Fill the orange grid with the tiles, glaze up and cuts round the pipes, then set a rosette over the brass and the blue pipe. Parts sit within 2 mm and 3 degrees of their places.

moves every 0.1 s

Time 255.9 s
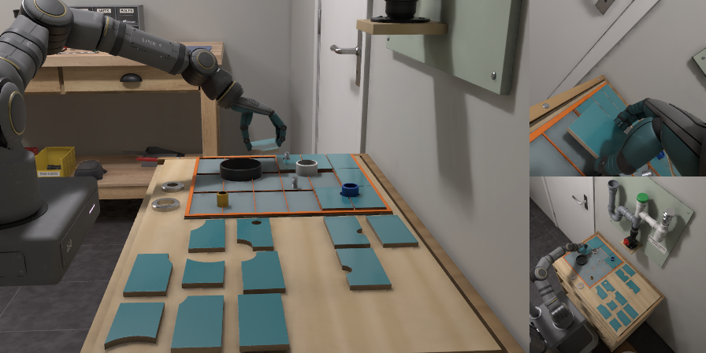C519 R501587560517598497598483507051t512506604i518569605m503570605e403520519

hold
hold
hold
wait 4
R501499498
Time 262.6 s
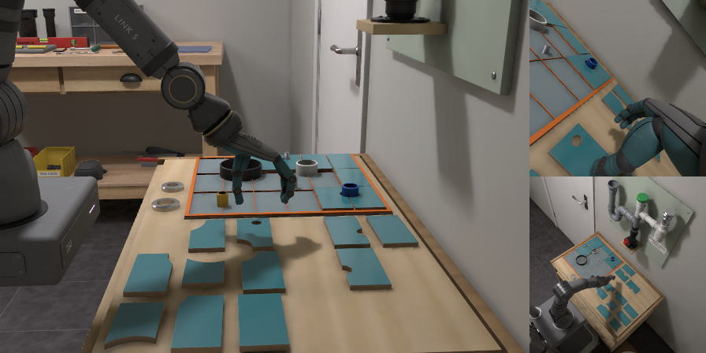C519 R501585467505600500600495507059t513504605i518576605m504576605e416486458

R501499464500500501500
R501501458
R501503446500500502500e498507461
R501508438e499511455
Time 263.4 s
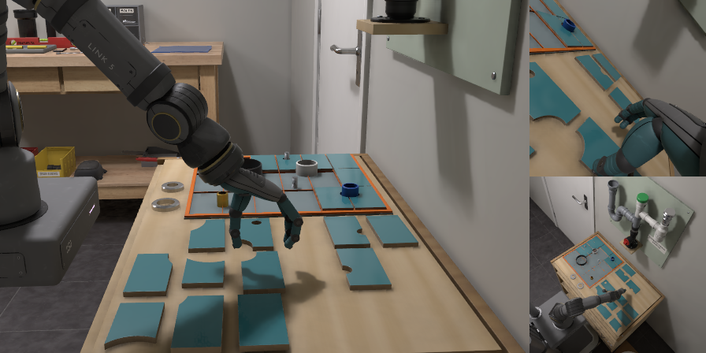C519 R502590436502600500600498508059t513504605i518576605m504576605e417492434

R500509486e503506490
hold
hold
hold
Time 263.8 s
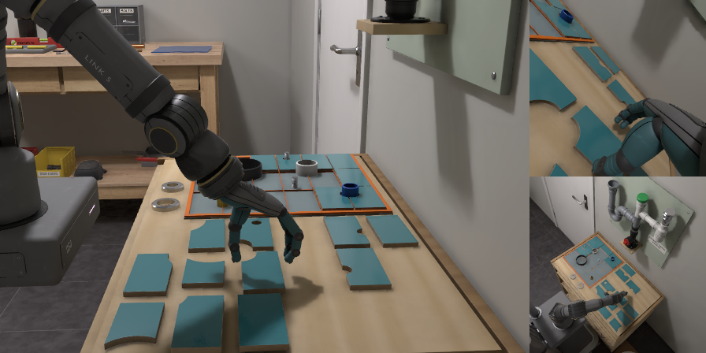C519 R502592432501600500600499508059t513504605i518576605m504576605e418493431

hold
hold
hold
R500500501
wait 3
R500507500500499500500
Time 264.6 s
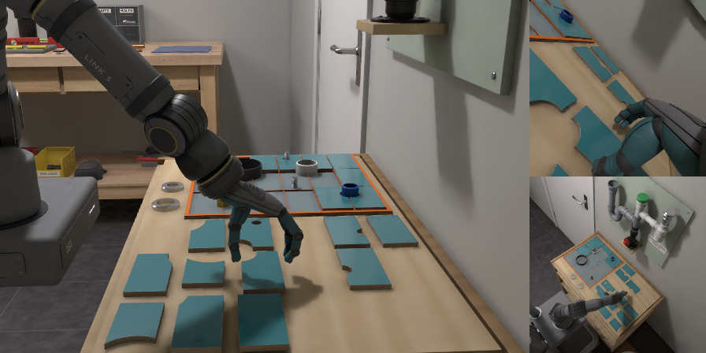C519 R502592432501600500600499508059t513504605i518576605m504576605e418493431

R499514499
R499517499
R500515499t500501500i500498500m500497500
R500510500t500504500i500496500m500495500
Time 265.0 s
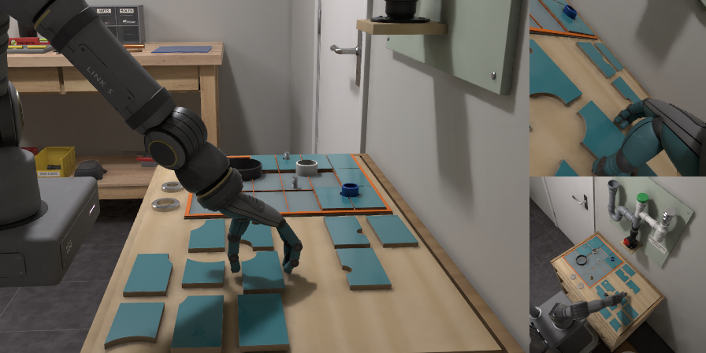C519 R502597432501600500600499509059t513504605i518575605m504575605e420495429

Ri500496500m500495500
Rt500504500i500496500m500495500
Rt500499500i500495500m499500500
Rt500502500i500499500m500499500
Rt500509500i500496500m500497500
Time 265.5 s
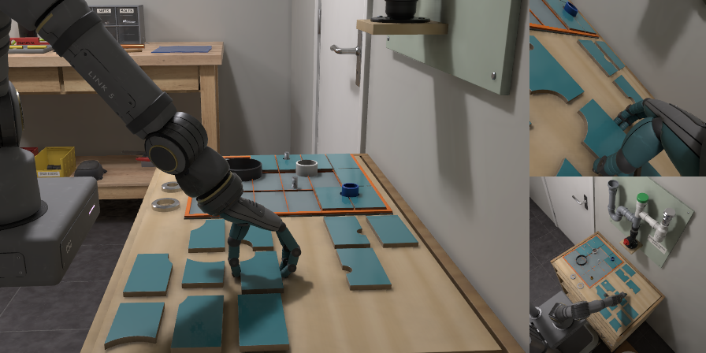C519 R502598432501600500600499508053t513505605i518571605m503571605e420496428

Rt501516499i500492499m500495499
Rt501518498i500490499m500494499
R501497500t501519498i499490499m500493499
R501490500i499490499
R503477507
R506464519500500499500
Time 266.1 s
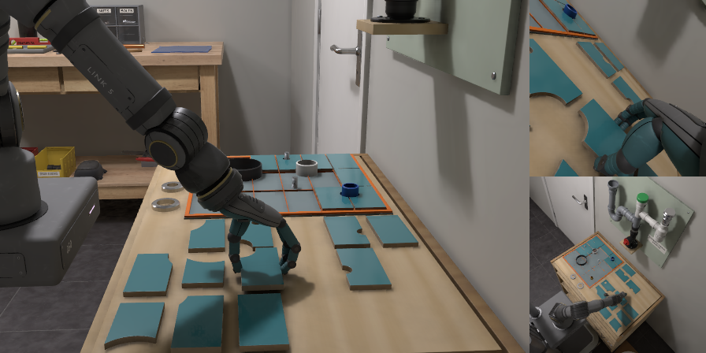C519 R502596433501600500600499509051t513507604i517570605m503570605e419495430

R511461535500500498500
R517470552501500497500
R520483563501500497500
R522493567501500497500
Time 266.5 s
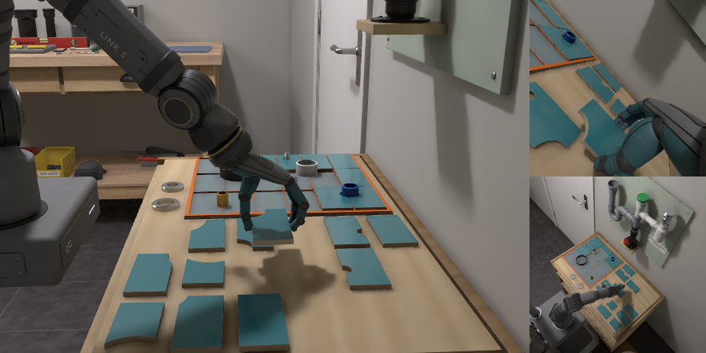C519 R506585447503600501600497508051t513507604i517570605m503570605e419489442

R522498567501500497500
R522499567501500497500
R521499567501500497500
R521499569501500497500
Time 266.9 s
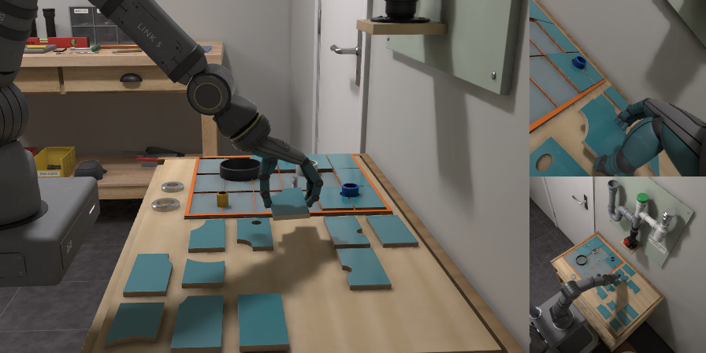C519 R513585469506600502599494508051t513507604i517570605m503570605e425489458

R521499570501500496500
R522499572501500496500
R522498572501500496500
R522498572501500496500e506521554
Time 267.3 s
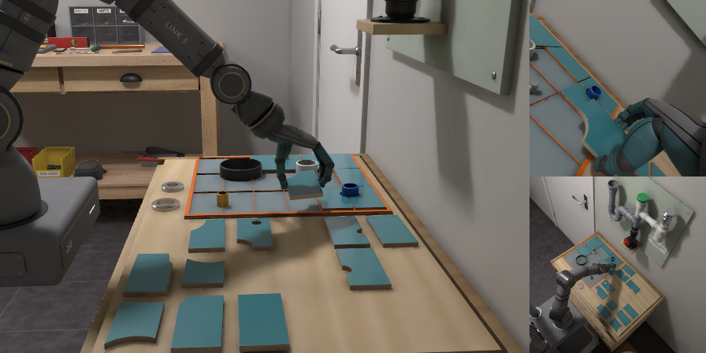C519 R520585492510599503599490507051t513507604i517570605m503570605e428493476

R522499571501500496500e505524551
R522500571501500496500e505528548
R521502569501501496500e505532545
R519504563e505533539
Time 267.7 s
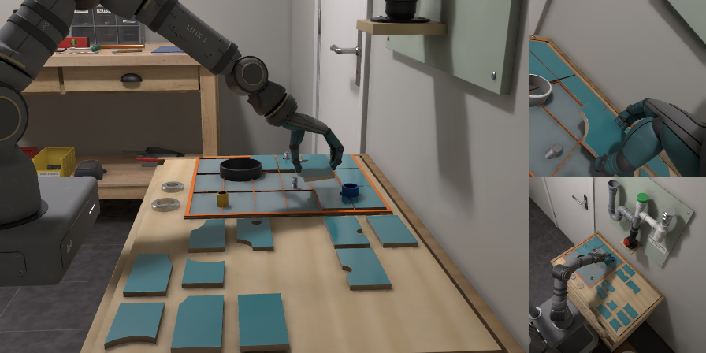C519 R527585512513599504599487507051t513507604i517570605m503570605e430502493

R516505553501500497500
R512505540501500497500
R508505528
hold
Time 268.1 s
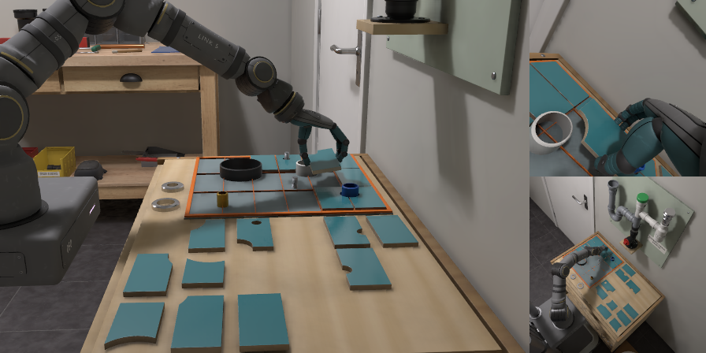C519 R532587531517598505598483506051t513507604i517570605m503570605e431511502

R502501505t499518498
hold
hold
hold
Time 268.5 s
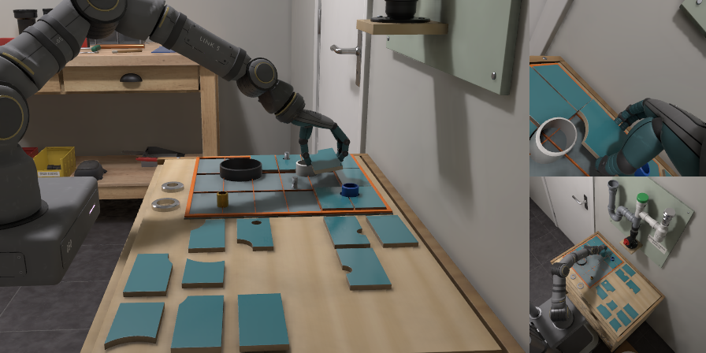C519 R532587533517598505598483506051t511507604i517570605m503570605e432512503

hold
hold
R500499498
Rt502518498
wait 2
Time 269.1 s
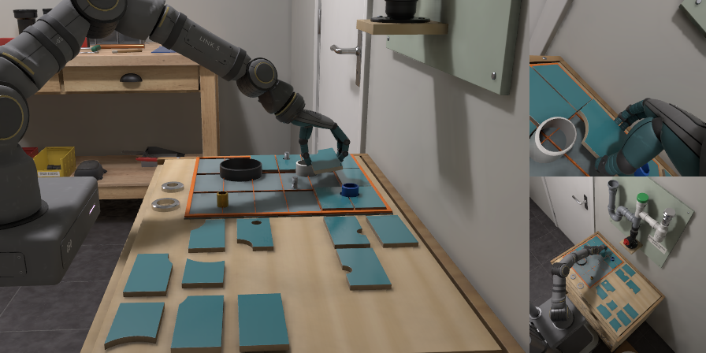C519 R532587532517598505598483506051t512507604i517570605m503570605e432512503

R501502499500501500500
R501506499
R501513500501502500500
R501517500
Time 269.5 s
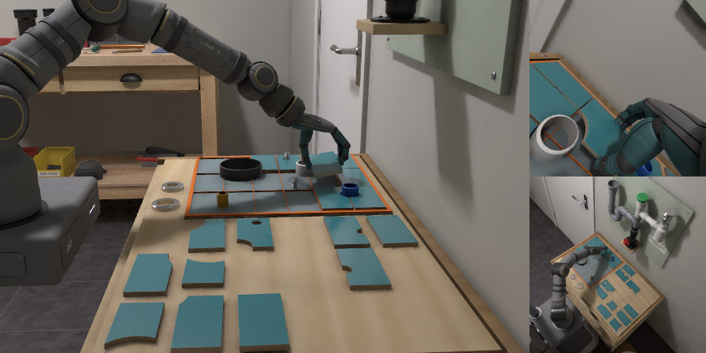C519 R532590532517598505598483505051t512507604i517570605m503570605e432513503

R501518500
R501515500500500499500
R501511500
R501507500
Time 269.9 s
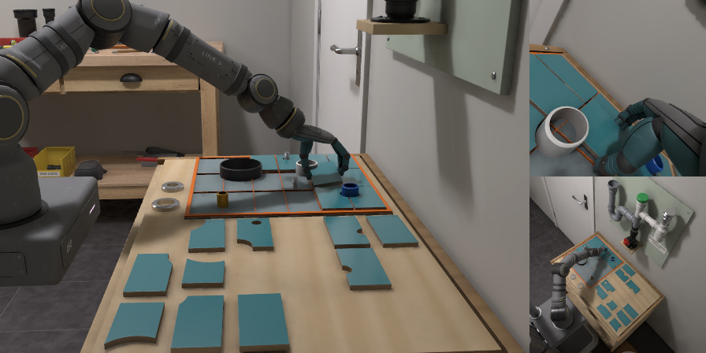C519 R533595533518598505598482504051t512507604i517570605m503570605e433517505

R501503498
R500501496
R500502496497500501500
R500503498495500501500
